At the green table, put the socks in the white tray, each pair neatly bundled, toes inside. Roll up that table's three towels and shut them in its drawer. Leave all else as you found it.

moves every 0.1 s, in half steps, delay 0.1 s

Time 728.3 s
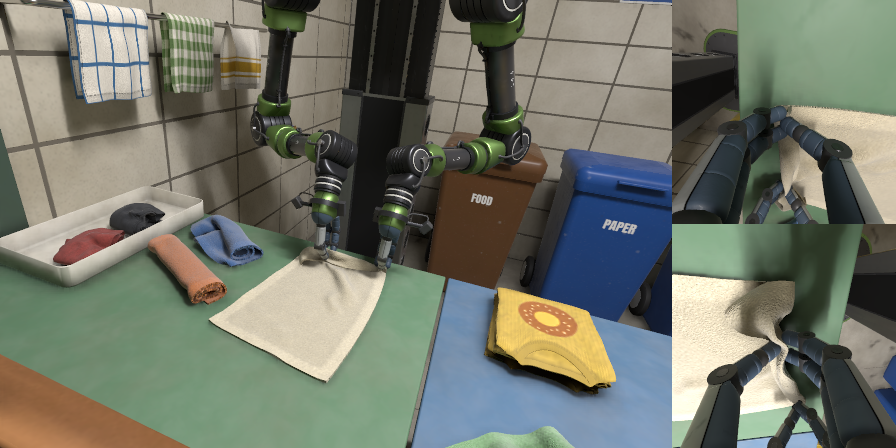C525 R503610446509600504534493594001t500488646i512506647m488506647e457559533 L535611438495600509470507405000t500504645i512494648m488498646e614548498

Rt500494499i500509499m500510499 Lt500511500i500491499m500487501
Rt500480500i500525500m500524500 Lt500522501i500475499m500474501
Rt500476501i500525500m500525500 Lt500527501m500470501
Rt500480501i500523500m500522500 Lt500525500i500477500m500476500
Rt500490500i500512500 Lt500515499
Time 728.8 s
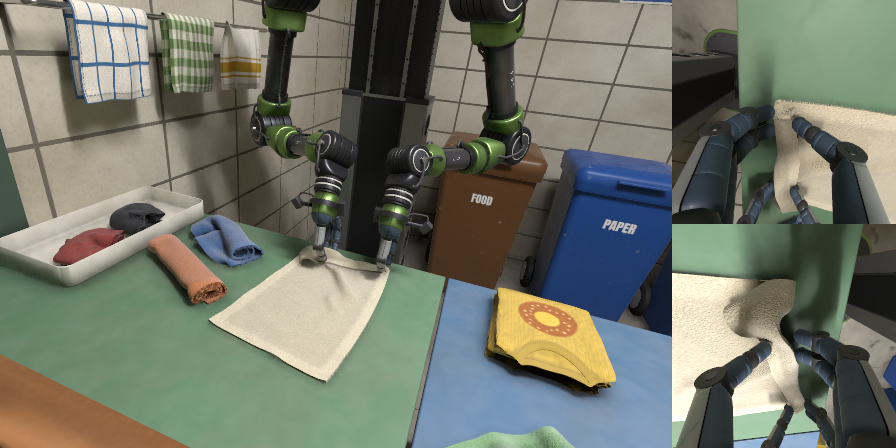C525 R503610446509600504534493594041t500469646i512527647m488527647e457559533 L535611438495600509470507405035t500526646i512474647m488474648e614548498

Ri500506500 Lm500494499
Lt500502500
hold
hold
hold
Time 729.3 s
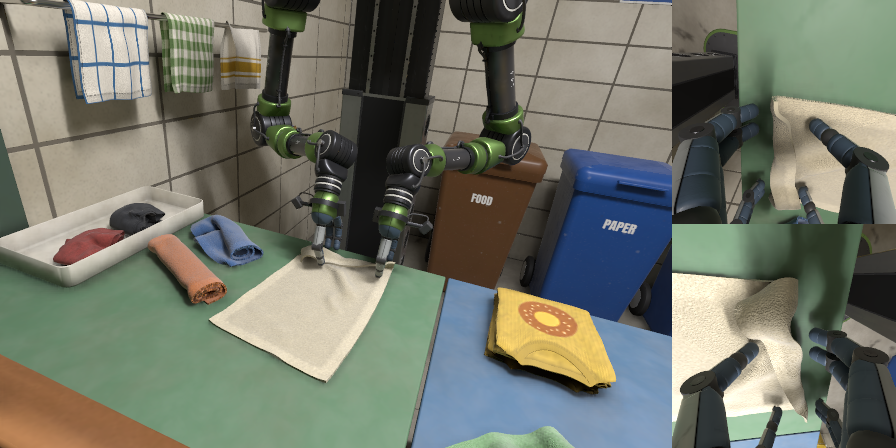C525 R503610446509600504534493594055t500463646i512536647m488536647e457559533 L535611438495600509470507405055t500537645i512464647m488465647e614548498

hold
R498498501
R499494503498500501500 L500496500
R499484503496500502500 L500490500496500502500
R502472504495500503500 L499480498492500502500
R497454499491502505500 L496464493490502503500
R489434492488504506500 L491444482488502502500
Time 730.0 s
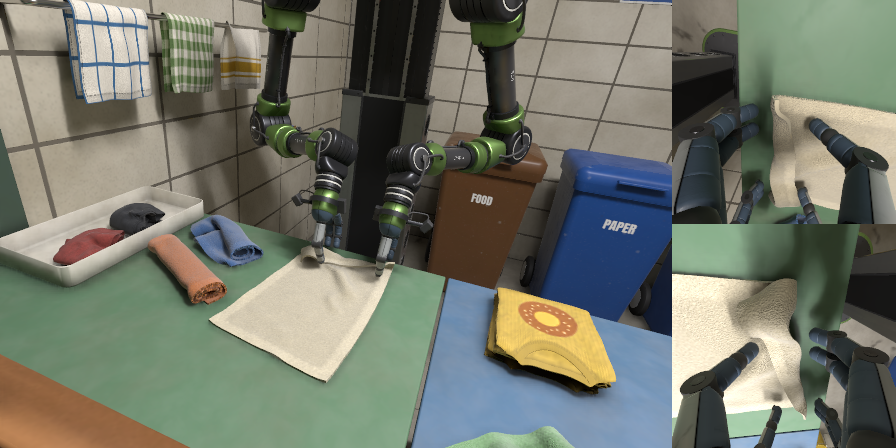C525 R503607447508600502534495594056t500463646i512536647m488536647e456559533 L535609438495600506470504405055t500537645i512464647m488465647e616548498

R477430482488506506500 L485436467488502502500
R467436470490506507500 L480438452487504500500
R458452459495508507500 L475452439490504498500
R454468450497506506500 L470466428492504497500
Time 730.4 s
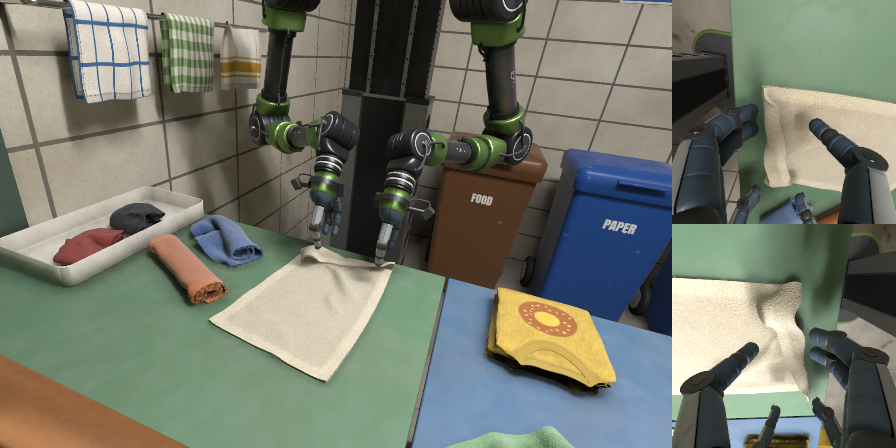C525 R499597443505600496537502593056t500463646i512536647m488536647e457559533 L533599432494600500468498405055t500537645i512464647m488465647e612550497

R449482441498506505500 L467478418495504496500
R445490434498506505500 L465484410
R443492428500506504500 L461486403496502497500
R440494423501506506500 L458490398496502497500
